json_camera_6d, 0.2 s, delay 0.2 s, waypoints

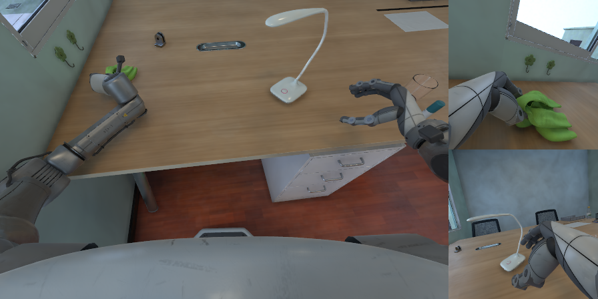R 332 -120 479, -60 -17 79, 40 -91 11, 70, tips 12 8 134, 25 94 136, 6 94 135, -12 95 131. L -456 -283 748, -11 -34 93, 99 2 12, 2, tips 16 -38 135, 26 -56 136, 9 -57 138, -11 -52 132. Camera 527, 0 -52 -85
{"right": {"position": [0.332, -0.120, 0.479], "rotation": [-0.695, -0.382, -0.609, 0.403, -0.909, 0.110], "gripper": 0.070, "thumb": [0.012, 0.008, 0.134], "index": [0.025, 0.094, 0.136], "middle": [0.006, 0.094, 0.135], "ring": [-0.012, 0.095, 0.131]}, "left": {"position": [-0.456, -0.283, 0.748], "rotation": [0.064, -0.939, -0.338, 0.992, 0.024, 0.121], "gripper": 0.002, "thumb": [0.016, -0.038, 0.135], "index": [0.026, -0.056, 0.136], "middle": [0.009, -0.057, 0.138], "ring": [-0.011, -0.052, 0.132]}}

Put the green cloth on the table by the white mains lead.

{"right": {"position": [0.332, -0.120, 0.479], "rotation": [-0.694, -0.377, -0.613, 0.397, -0.911, 0.111], "gripper": 0.070, "thumb": [0.012, 0.007, 0.134], "index": [0.024, 0.095, 0.136], "middle": [0.006, 0.094, 0.136], "ring": [-0.012, 0.096, 0.131]}, "left": {"position": [-0.457, -0.283, 0.747], "rotation": [0.062, -0.939, -0.339, 0.992, 0.022, 0.122], "gripper": 0.010, "thumb": [0.013, -0.028, 0.134], "index": [0.026, -0.074, 0.136], "middle": [0.009, -0.076, 0.137], "ring": [-0.012, -0.076, 0.133]}}
